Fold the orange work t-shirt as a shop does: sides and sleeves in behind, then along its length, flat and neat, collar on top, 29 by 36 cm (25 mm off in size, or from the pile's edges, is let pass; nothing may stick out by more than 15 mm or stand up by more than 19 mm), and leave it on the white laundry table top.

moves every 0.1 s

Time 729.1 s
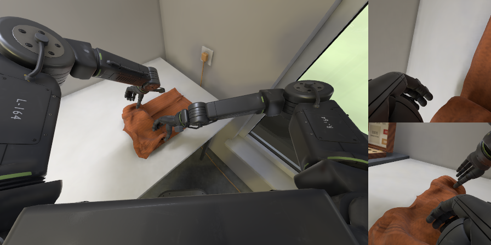C557 R474618314459584465426491566056t512505604i518573605m504574605r490574602l478572592e582564311 L436618358459584464557494418056t513495604i518426605m504427606r490426602l477424591e430532306 E497556

R504486498503500496500 L500484504504500495500
R503485498504500495500 L498484503505500494500
R503485497505500494500 L496485501506501492500
R501485495507500491500 L494485499508501490500
R499486493509500489500 L491486497510501488500
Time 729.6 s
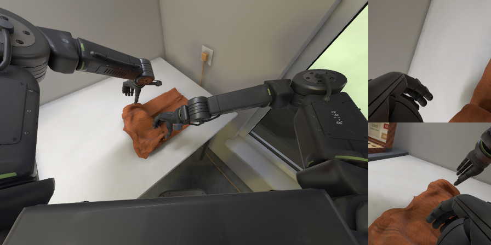C557 R476612313466589471425493566056t512505604i518573605m504574605r490574602l478572592e581556312 L436611360467590472556495417056t513495604i518426605m504427606r490426602l477424591e424527303 E497556

R497486491511500487500 L488487496510501488500
R495487490511500487500 L486488495510501487500e463495481
R494488490511500487500 L486489494509501488500e460502480
R493489489510500488500 L486490493509501489500e458508478
R493490489509500489500 L486492492508501490500e461512479
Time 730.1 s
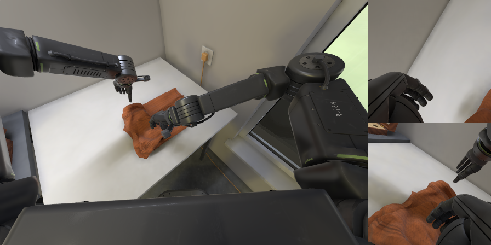C557 R475607310483598486424497565056t512505604i518573605m504574605r490574602l478572592e573548315 L431607359484598486554497416056t513495604i518426605m504427606r490426602l477424591e408525294 E497556

R494492490508500491500 L487494492507500492500e466513480
R496494492507500493500 L490495494505500494500e475511484
R498496494 L494497496503500496500e486507491
R500498497
hold
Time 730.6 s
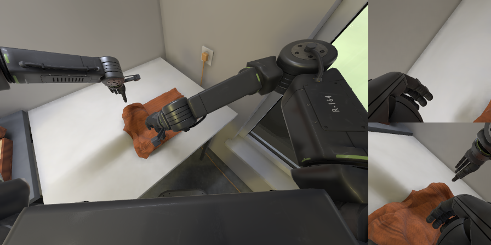C557 R473605308492600494424498565056t512505604i518573605m504574605r490574602l478572592e565544317 L427605357492599493553498415056t513495604i518426605m504427606r490426602l477424591e398529288 E497556

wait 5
L502499499
hold
hold
hold
R498500497500502499500t500506500i500495500m500495500r500496500l499499499 L497499496501502500500t500494500i500506500m500505499r500504500l500504500
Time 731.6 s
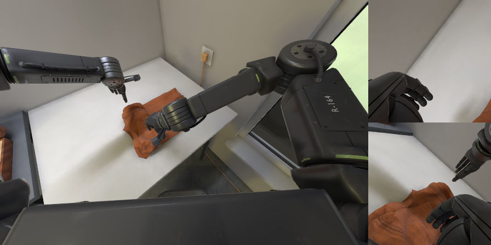C557 R473605308492600494424498565056t512505604i518573605m504574605r490574602l478572592e565544316 L427605357493599493553498415056t513495604i518426605m504427606r490426602l477424591e398529288 E497556

R495500494500503499500t500507500r500495500l499499499 L493499493501505499500r500505500l500505500e486507489
R492501491501505498500i500495500m500495500r500495500l499499499 L489498489501508498500t500494500i500506500m500505500r500505500l500505500e478512482
R491502490502507498500i500499500m500499500r500496500l499499499 L486499487501509497500i500502500m500501500r500504500l500503500e473517477
R490503489502508497500t501508500i500496500m500498500l499500498 L484499486502510497500t500492499i500504500m500502500r500502500e472520474
R490504489502509497500t500502500i500498500l499503498 L484499485502511497500t500499500i500501500m500501500e471521470
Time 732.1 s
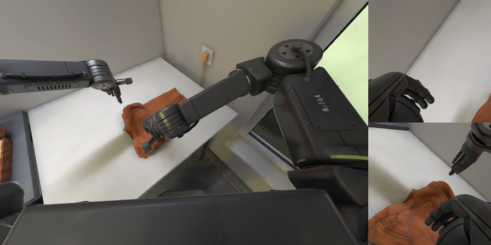C557 R470606305495600496429499571042t513513604i518568605m504569605r490567602l477567594e558544317 L423605353495600496544498410043t513487604i518433605m504432605r490433602l477431592e389533280 E497556

R489505488501509497500t501508499i500495499m500496499l500501498 L483499484502513497500t500493500i500504500m500503500e473522468
R489506487501510497500t500496500i500501500m500499500l500501499e467496499 L483499484502513497500t500503500i500499500m500501500e475520467
R489507487502511497500i500501500e464489497 L483499483502514497500t500503500e478516466
R490508488503511497500e462486495 L484499483502515497500e481514466
R490509489502511498500e467499496 L484501484502517498500e483516465
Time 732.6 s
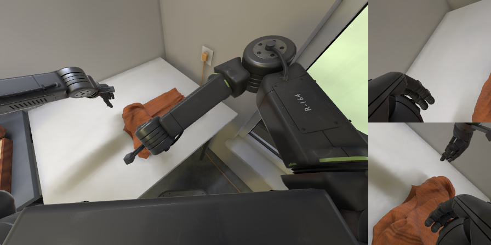C557 R465609300499600499441500581041t513513604i518566605m504566605r490567602l477568592e544542317 L416605347499600499525500403041t513487604i518434605m504434605r490433602l477431592e378541265 E497556

R491509490501511498500 L485504485501518499500
R492511490500511499500e474507496 L486508485500519500500
R493512491500511500500e472499493 L488512486500520500500
R493513491500511500500e472494492 L489515487500519500500
R494513492500511500500e473493491 L490517488500518500500
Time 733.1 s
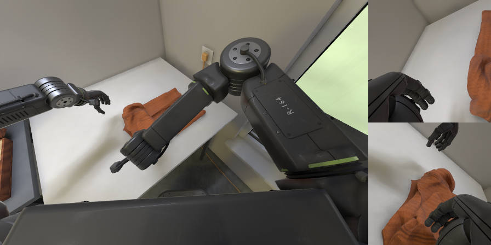C557 R462614296500600499455501589042t513512604i518566605m504567605r490567602l477569592e532542314 L410609341500600500497500400042t513488604i518434605m504434605r490433602l477431592e374547253 E497556

R495512493500510500500e474494490 L491517489500517500500
R496512494501509500500e477496491 L492517490500516500500
R497510495501507500500e482498493 L494516491500513500500
R498509496500506500500e487499495 L496513493500511500500e498507496
R499505497 L498508495500507500500
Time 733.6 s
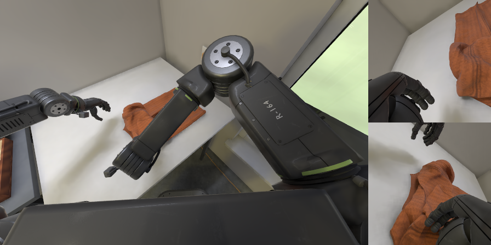C557 R460619294501600500467500594042t513512604i518566605m504567605r490567602l477569592e523541311 L406616337500600500475500403042t513488604i518434605m504434605r490433602l477431592e373550249 E497556

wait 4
R501500499
hold
R502500499
hold
hold
hold
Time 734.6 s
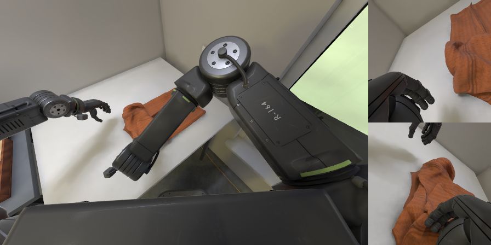C557 R460620294501600499468501595042t513512604i518566605m504567605r490567602l477569592e522541310 L406617337500600500472500404042t513488604i518434605m504434605r490433602l477431592e373551248 E497556

R501500500 L501499500
R502500501 L502499501 B499500501
R504500503500501500500 L505499504 B497501502
R506499505 L508499507500501500500 B496503504
R508499508 L510499510 B494504505
R510499511501502500500 L512499513500502500500 B492505506
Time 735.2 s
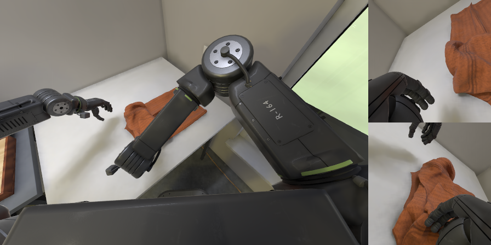C557 R461620295500600499469501595042t513512604i518566605m504567605r490567602l477569592e523540311 L407617339500600500472500404042t513488604i518434605m504434605r490433602l477431592e373550251 E497556

R512499513 L515499516500502500500 B490506507
R514499514500503500500 L518499518501502500500 B489507509
R515499516 L519499520501502500500 B488507510
R517500518500503500500 L521499522500503500500 B488508511
R518499519500503500500 L522499524500503500500 B487508511
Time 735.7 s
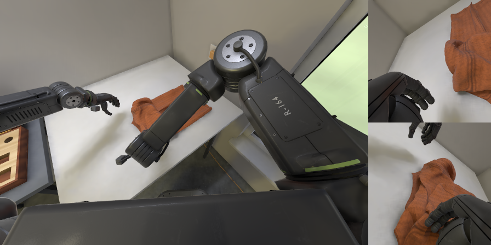C557 R466620303501600499472501596042t513512604i518566605m504567605r490567602l477569592e530539313 L414617348500600500468500405042t513488604i518434605m504434605r490433602l477431592e377549262 E497556

R519500519500503500500 L523499525500503500500 B486508511
R519499519500503500500 L524499524501503500500 B486508511
R520499519501503500500 L525498523501503500500 B487509511
R519499519500503500500 L524499523501503500500e518496529 B487508511
R518500518500503500500 L522500523 B487508511
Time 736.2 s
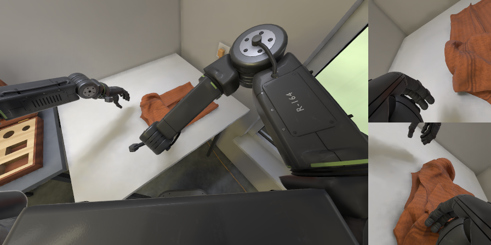C557 R474620312501600500477501597042t513512604i518566605m504567605r490567602l477569592e539537315 L424617359500600500464500407042t513488604i518434605m504434605r490433602l477431592e383548275 E497556

R517499516 L521499521500502501500 B488507510
R516499514501502500500 L520498518500502501500 B489507509
R514499513500502500500 L518499516500502500500 B491506508
R513500511 L516499514501502500500 B492505506
R510500509500502500500 L513499511 B494504505
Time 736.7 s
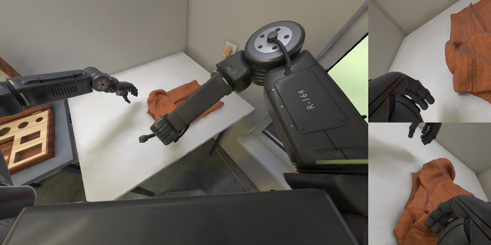C557 R480620318501600499480501598042t513512604i518566605m504567605r490567602l477569592e546536316 L432618367500600500461500408042t513488604i518434605m504434605r490433602l477431592e390548284 E497556

R508500506 L510499507 B496503504
R505499503 L507499504 B498501502
R503499502
hold
L502498499500501500500
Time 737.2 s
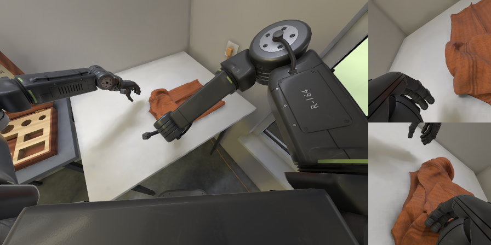C557 R482620320501600499481501598042t513512604i518566605m504567605r490567602l477569592e548536316 L434618369500600500461500408042t513488604i518434605m504434605r490433602l477431592e392548286 E497556

hold
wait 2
L501499499
hold
hold
R500500499501503500500t500502500m500499500r500499500l500499500 L503499499500501500500t500499500r500502500l500502500
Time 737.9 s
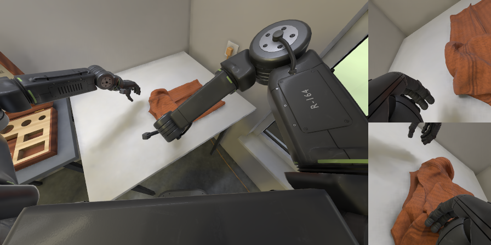C557 R482620320501600499481501598042t513512604i518566605m504567605r490567602l477569592e548536316 L434617369500600500460500408042t513488604i518434605m504434605r490433602l477431592e391548286 E497556

R499500499501507500500t500507500i500497500m500498500 L505500499501503500500t500493500i500503500m500501500
R498501499501510500500t500501500i500499500m500499500e484498498 L508500500501504499500t500498500i500501500
R498501499501513500500r500499500e478493496 L509501500501505499500t500494500i500503500m500502500
R497501499502515500500 L510501501502506499500t500502500i500499500m500501500
R497501500502516500500e481506498 L510502500502507499500
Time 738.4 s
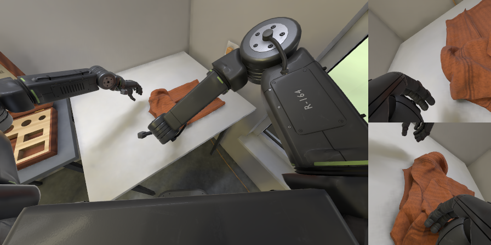C557 R481621320501600501496499600039t513514604i518565605m504565605r490566602l477568592e542535315 L437618370501600501454502411036t513483604i518436605m504435605r490434602l477433592e392549287 E497556

R497501500503517500500e482504498 L511502501502507499500i500499500
R497501500503518500500e476499495 L512501501502507499500
R497502499503519499500e469492491 L513501501502508499500
R496502499502519499500e468489489 L513501500502508499500
R496501499502518500500e470490488 L512501500502508499500
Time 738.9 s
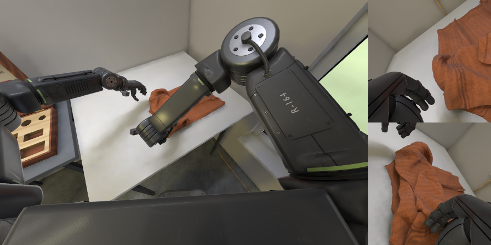C557 R479622320502600504523495597039t513513604i518565605m504565605r490566602l477568592e531534312 L442619371503600504445505417039t513486604i518435605m504435605r490434602l477433592e393551288 E497556

R496501500502517500500e474492489 L512501501502507499500
R497501500502516500500e475495489 L511502501501506499500
R497501500502515500500e478497490 L510501501501506499500
R498501499502513500500e481498491 L509501500501505499500
R498500499502511500500 L507501499501505499500
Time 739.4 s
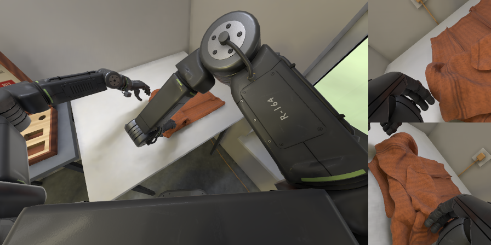C557 R478622321503600506545493589039t513513604i518565605m504565605r490566602l477568592e521531308 L446620371505600505437507423039t513486604i518435605m504435605r490434602l477433592e395554290 E497556

L506499499
hold
R501500499500501500500 L502499499
hold
hold
hold
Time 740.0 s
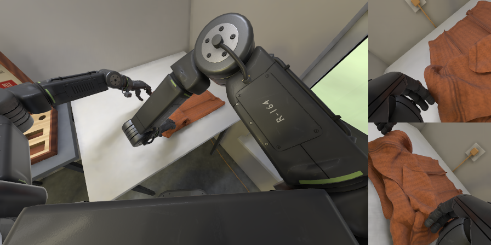C557 R477623321504600507551492586039t513513604i518565605m504565605r490566602l477568592e519531307 L447620372506600506435508424039t513486604i518435605m504435605r490434602l477433592e396555290 E497556

R501501499 L501502499
R501503499500499500500 L501504499
R502505499 L501506499
R502506499500499500500 L501508499
R502508498500499500500 L501509499
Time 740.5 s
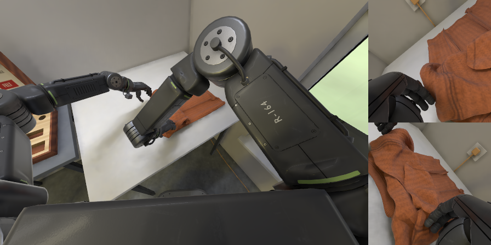C557 R477625321504600507550492586039t513513604i518565605m504565605r490566602l477568592e519532307 L447623372506600506435508424039t513486604i518435605m504435605r490434602l477433592e396556290 E497556

R501508498 L501510499501500501500
R501509498500499500500 L501511499
R501509499500499500500 L500512498
R501510499 L500512498
R500510499e499512502 L499512497
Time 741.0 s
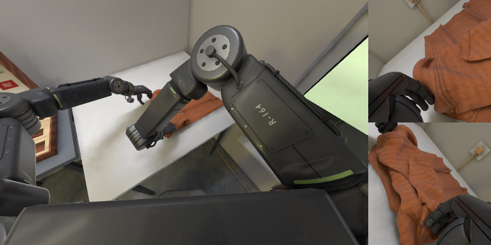C557 R478629320504600507548492587039t513513604i518565605m504565605r490566602l477568592e518535307 L447628372505600507435508425039t513486604i518435605m504435605r490434602l477433592e397559290 E497556

R500510498e501512503 L499511497
R500509498 L498510497
R500508499 L498509497
R500508498 L498509496
R500507498 L498508496
